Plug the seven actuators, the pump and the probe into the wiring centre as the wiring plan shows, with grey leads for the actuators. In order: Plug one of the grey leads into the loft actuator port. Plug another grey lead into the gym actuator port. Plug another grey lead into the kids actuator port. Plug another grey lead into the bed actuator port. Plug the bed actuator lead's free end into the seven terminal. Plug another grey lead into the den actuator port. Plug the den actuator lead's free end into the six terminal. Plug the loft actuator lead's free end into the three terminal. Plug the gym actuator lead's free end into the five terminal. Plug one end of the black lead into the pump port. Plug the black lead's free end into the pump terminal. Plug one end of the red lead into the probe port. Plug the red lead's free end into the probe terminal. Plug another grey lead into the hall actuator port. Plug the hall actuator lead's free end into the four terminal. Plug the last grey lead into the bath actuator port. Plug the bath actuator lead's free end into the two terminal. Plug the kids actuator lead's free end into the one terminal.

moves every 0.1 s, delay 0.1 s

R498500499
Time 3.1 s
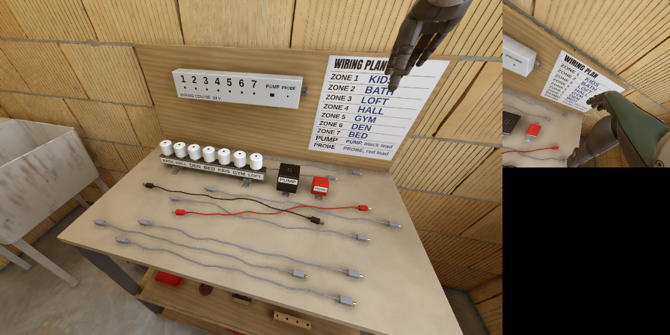C540 R575528354500600500548500588096t515488623i521606624m504606625r487607622l472604602e591517264 E528540

Rm500498500
Ri498500500m500481499r500489501l500498501
Ri496500500m500456485r500458494l502476507
Ri495500500m502444462r502436467l506446496
Rm502458456r503448447l507438468
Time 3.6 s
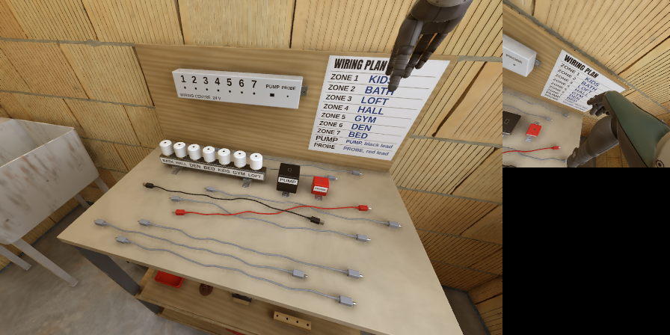C540 R575528354500600500548500588081t515488623i517606624m504562610r488564614l474578609e591517264 E528540

Ri498500500m502481468r502475456l504461454
Rl502488462
Rm500499494l500500484
Rm500500495r500501495l501500495
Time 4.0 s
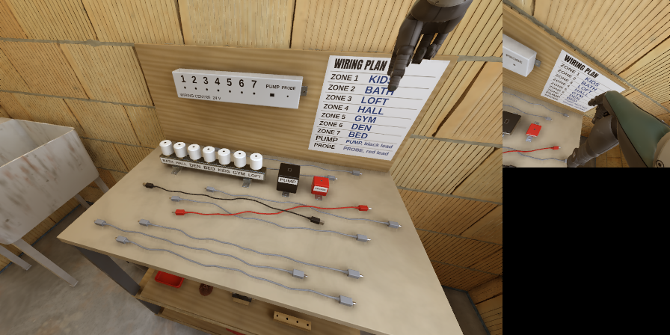C540 R575528354500600500548500588072t515488623i516605624m506543578r490539571l479539562e591517264 E528540

B500502501
B498508503
R498499500l500501499 B497518507
B495527510
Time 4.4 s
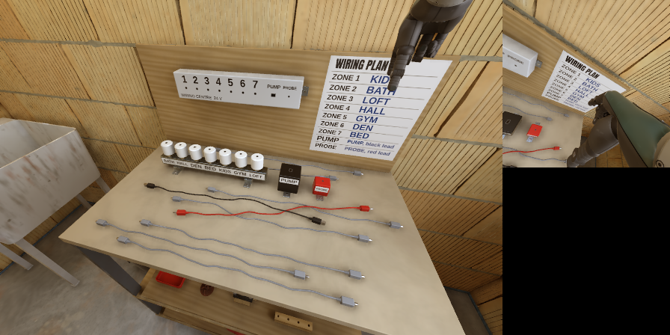C540 R574528355500600500548500588072t515488623i516605624m506543574r490540567l479539560e589517265 E528540

B493536514
B491543517
B490550519
B489555521
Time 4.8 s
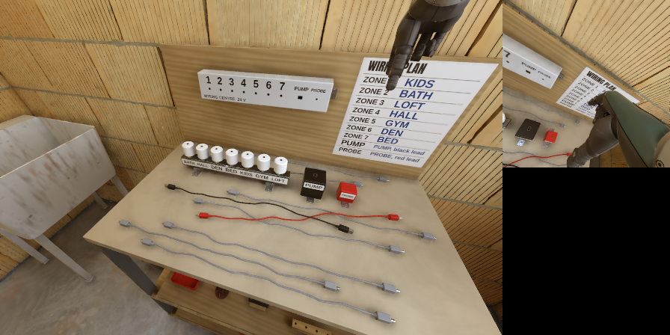C540 R574528355500600500548500588072t515488623i516605624m506543574r490540566l479539560e590517265 E528540

B488560523
B487564525
B487567526
B486569526
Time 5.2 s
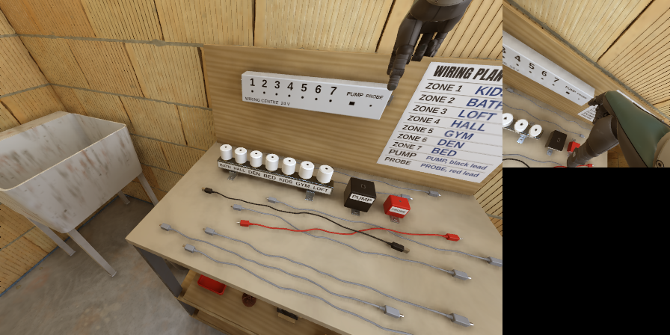C540 R574528354500600500548500588072t515488623i516605624m506543574r490540566l479539560e594517262 E528540

B486569526
B486569526
B486567526
B487564525
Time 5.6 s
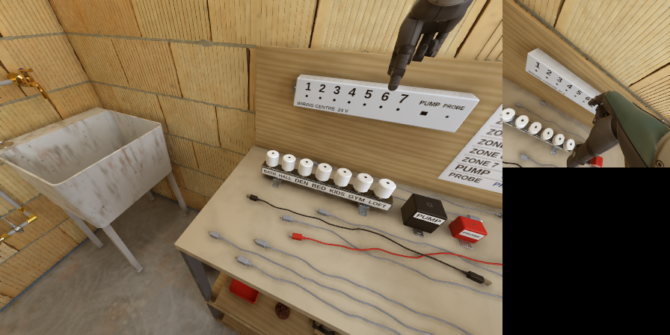C540 R575528354500600500548500588072t515488623i516605624m506543574r490540566l479539560e595517262 E528540

B488559523
B489554521
B490549519
B492542516
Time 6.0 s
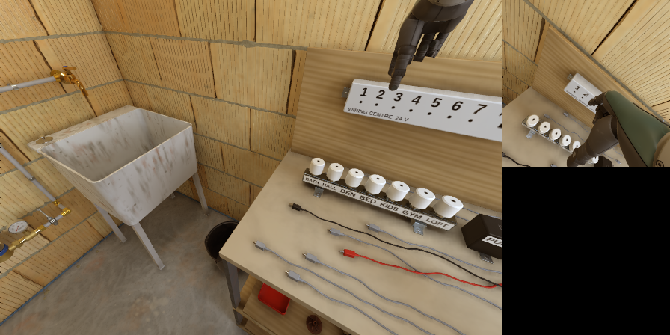C540 R575528354500600500548500588072t515488623i516605624m506543574r490540566l479539560e591517264 E528540

B494534513
B495526510
B497517507
B498508503
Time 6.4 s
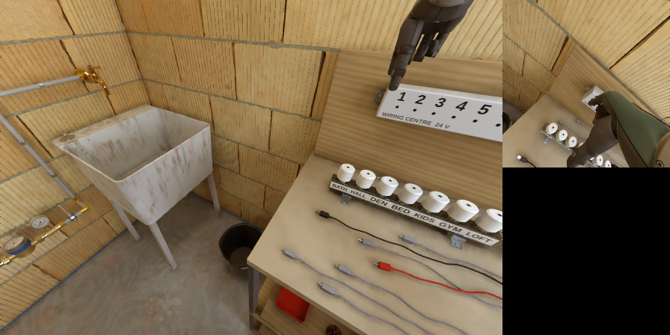C540 R575528354501600499548500588072t515488623i516605624m506543574r490540566l479539560e592517264 E528540

hold
hold
hold
hold
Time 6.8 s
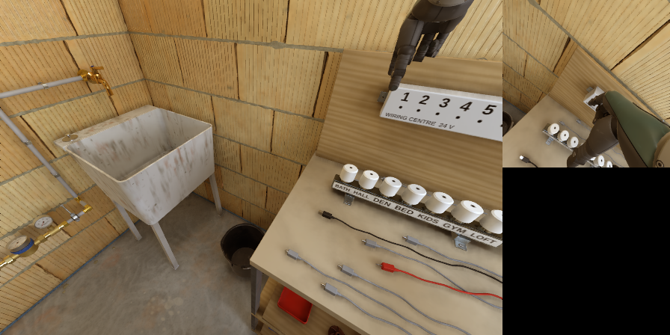C540 R575528354500600500548500588072t515488623i516605624m506543574r490540566l479539560e591517265 E528540

hold
E496500
E479500
E450500
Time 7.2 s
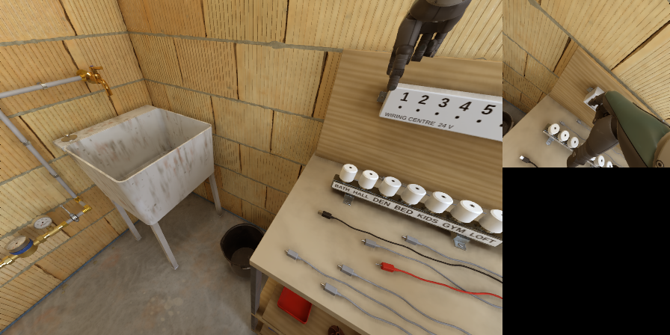C540 R572528356500600500546500589072t515488623i516605624m506543574r490540566l479539560e590517266 E527540

E415501
E384501
E363501
E355501
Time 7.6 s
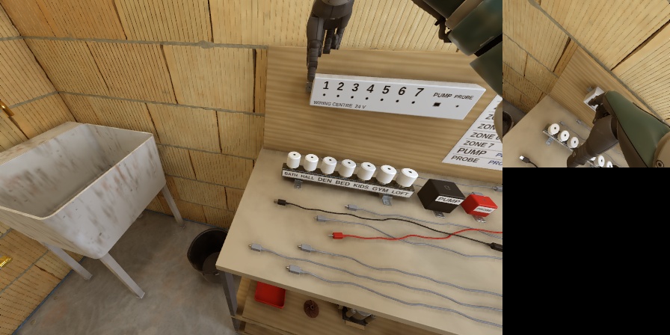C540 R515527374500600500506500600072t515488623i516605624m506543574r490540566l479539560e568517299 E503540

E360501
E379501
E409501
E446501
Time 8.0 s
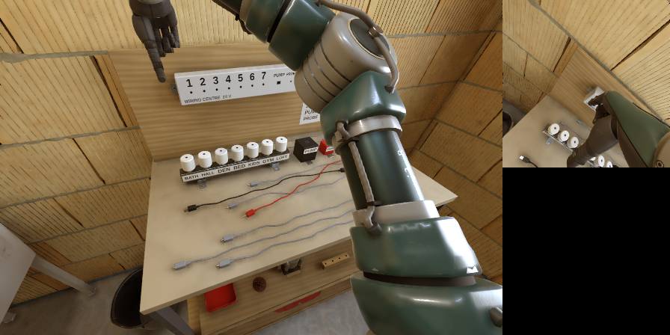C541 R439527360501600500454500589072t515488623i516605624m506543574r490540566l479539560e523517323 E472541

hold
hold
hold
hold
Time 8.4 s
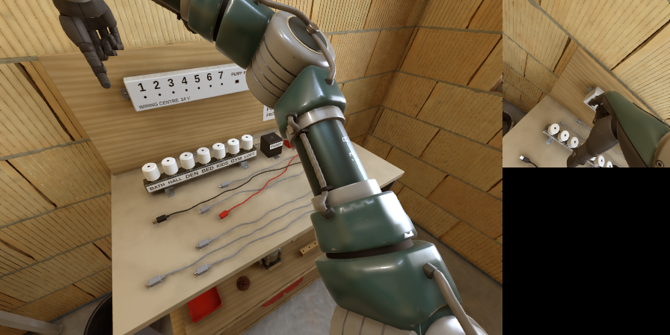C541 R428527354501600500446500584072t515488623i516605624m506543574r490540566l479539560e514517324 E467541

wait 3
R499500498499500501500
R498501497498500503500
R495503494495501505500
R492505491492501507500e503504503
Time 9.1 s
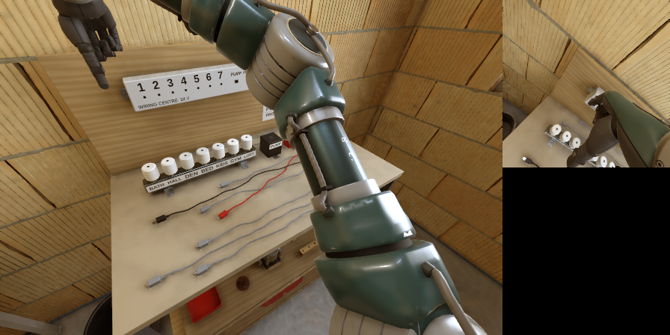C541 R427528353497600497447501585072t515488623i516605624m506543574r490540566l479539560e514518325 E467541

R490506489489502510500e505504504
R489506487485503512500e507507505
R487505484481504515500e507510507
R485504482478504516500e508511507
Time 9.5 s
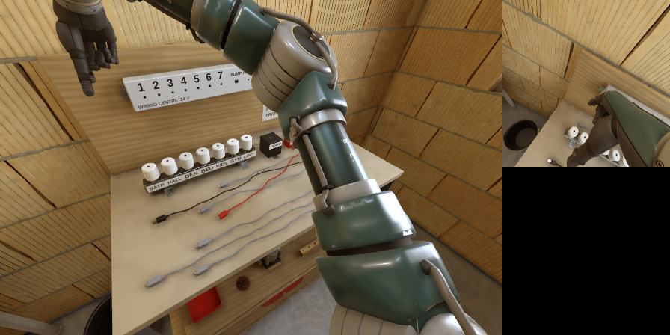C541 R421531348479595477449510585072t515488623i516605624m506543574r490540566l479539560e517521327 E467541

R485501479475506518500e510512508
R486497478470507519500e512514509
R487492477465509519500e513515509
R488486478461510519500e513515508
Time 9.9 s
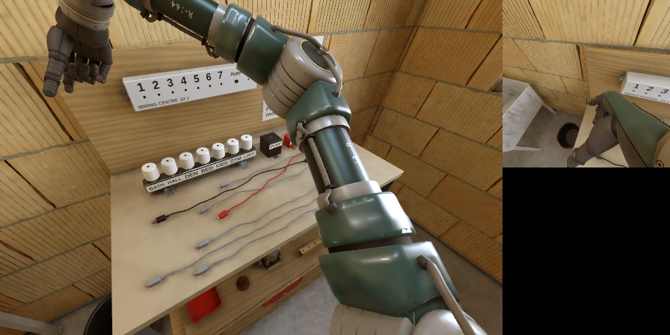C541 R414529338453569445452532582072t515488623i516605624m506543574r490540566l479539560e522526330 E467541

R490480479457511519500e515516508
R493473483453511518500e515517508
R497466487448511517500e516516507
R500460494444511516500e516515506
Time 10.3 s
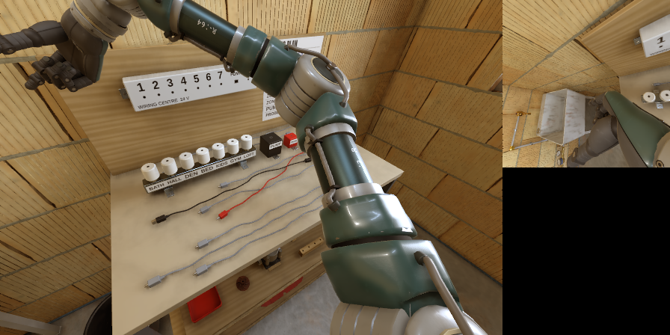C541 R410516330431508428451567555072t515488623i516605624m506543574r490540566l479539560e529531333 E467541

R503456501441511515500e516514505
R507453509438510514500e516512504
R510454516436508512500e515511503
R512457524433506512500e514508502
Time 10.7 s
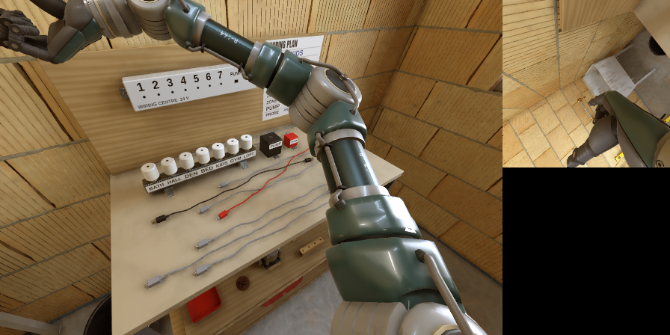C541 R413492337428436472438577486072t515488623i516605624m506543574r490540566l479539560e535536335 E467541

R514464531431505511500
R515474536430504510500
R516485538430503510500
R515499538430502509500
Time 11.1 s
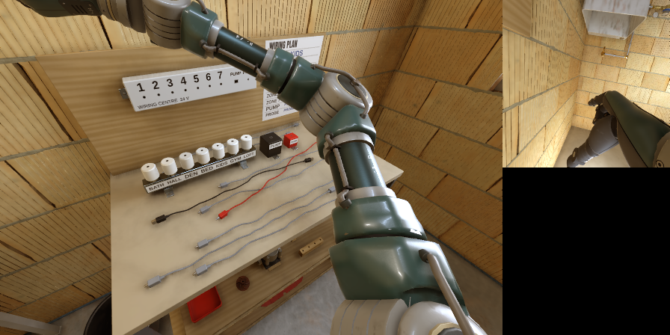C541 R419482353438432538428531438072t515488623i516605624m506543574r490540566l479539560e541537335 E467541

R515513536430501508500
R514525531431502508500
R514537525432503506500
R513546516434504505500
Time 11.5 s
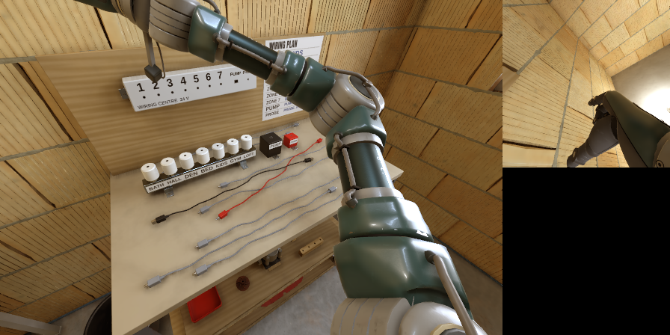C541 R425494369444491582427459446072t515488623i516605624m506543574r490540566l479539560e545537335 E467541

R514552508437507503500
R514556500441509501500e507504500
R515557493445511499500e507501499
R516556488449513498500e506500499
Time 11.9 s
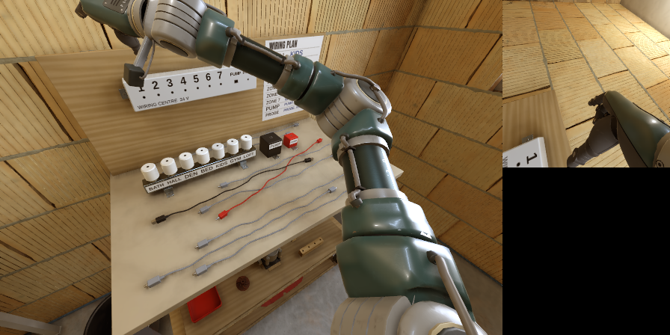C541 R431520370453558566426433505072t515488623i516605624m506543574r490540566l479539560e549539334 E467541

R518553484453514496500e504499499
R519549481458515493500e503498499
R520544480463515491500e501497499
R520539480468516491500
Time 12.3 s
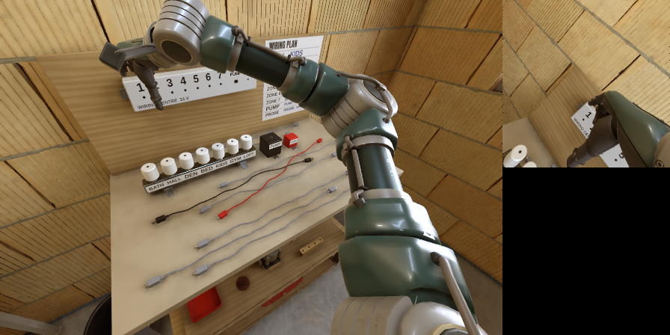C541 R440542362469591527428459556072t515488623i516605624m506543574r490540566l479539560e550538334 E467541

R520534481473516490500
R520529482477514489500
R518523484481513490500
R516519485484511491500
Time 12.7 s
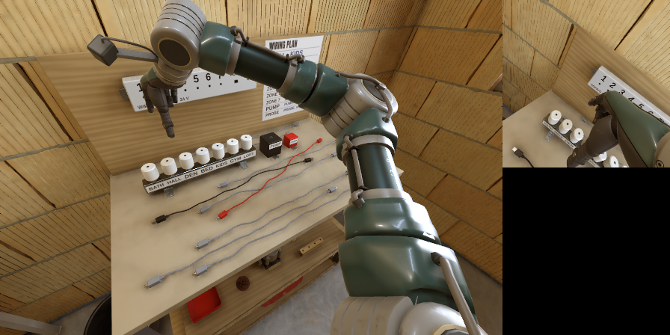C541 R449555354484599498440492580072t515488623i516605624m506543574r490540566l479539560e550538334 E467541

R514516486487510491500
R512512489490508492500
R509508491493506494500
R507505493495504496500
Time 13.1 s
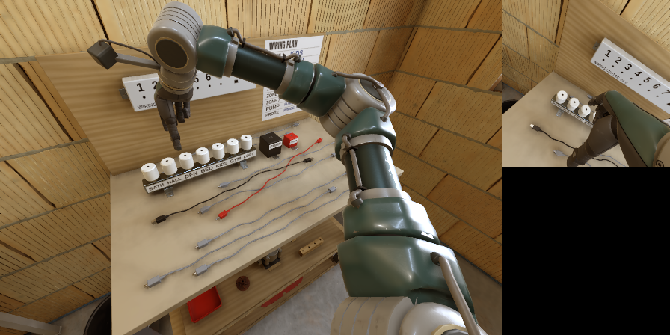C541 R455561349493598484450511586072t515488623i516605624m506543574r490540566l479539560e549538334 E467541

R504502495497502498500
R501500498
hold
hold
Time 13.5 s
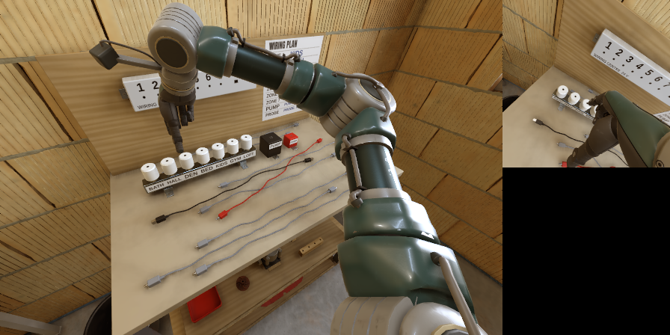C541 R456562349494598481452514587072t515488623i516605624m506543574r490540566l479539560e549538334 E467541

hold
hold
hold
R500499497e502497499
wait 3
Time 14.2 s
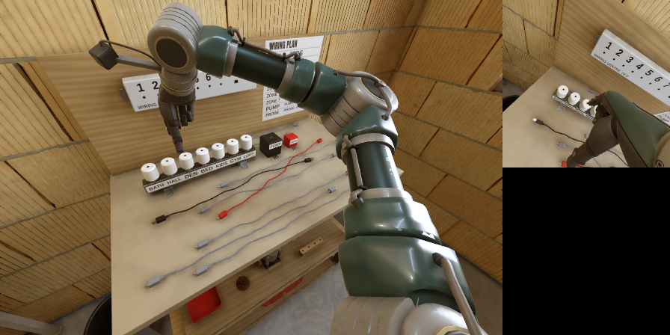C541 R456562348495598481452514587072t515488623i516605624m506543574r490540566l479539560e549537334 E467541

R499501500
R495509507t500506501i500495501
R489517516t500511501i500489501
R482522528t500511501i500489501
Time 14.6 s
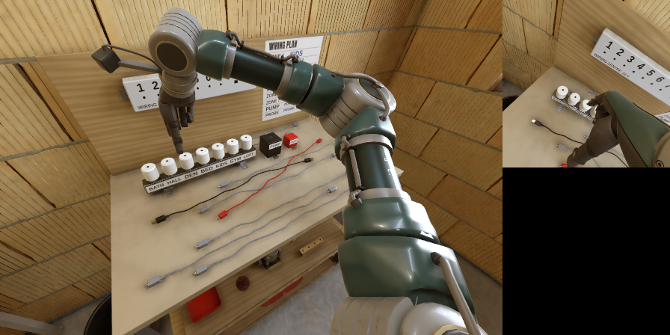C541 R454566352495598481452514587063t515493624i516600625m506543574r490540566l479539560e548539335 E467541

R477521537t500513500i500488500
R475521541t500513500i500487500
R475521541t500513500i500487500e472508503
R476523540t500513500i500487500
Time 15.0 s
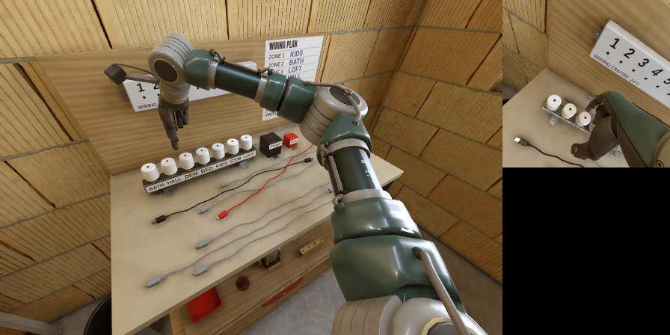C541 R444575369495598481452515587039t515509624i516583625m506543574r490540566l479539560e537543336 E467541

R477524539t500512500i500488500
R478530536t500510500i500489500
R479535533t500508500i500496500
R482540528t500502500i499497500
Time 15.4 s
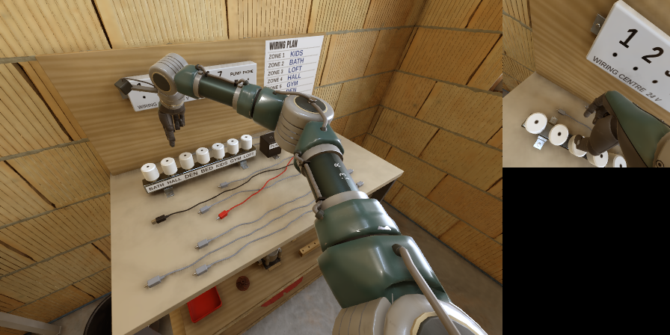C541 R435587384495598481452515587020t515522624i516571625m506543574r490540566l479539560e524549336 E467541

R486541523t500503500
R490536517t501507498i501491498m500500499r500500499l500500499
R492527512501501500500t500501500i500499500m500500501l501500500
R496514506t500508499i501492499m500500499l500500499e488505497
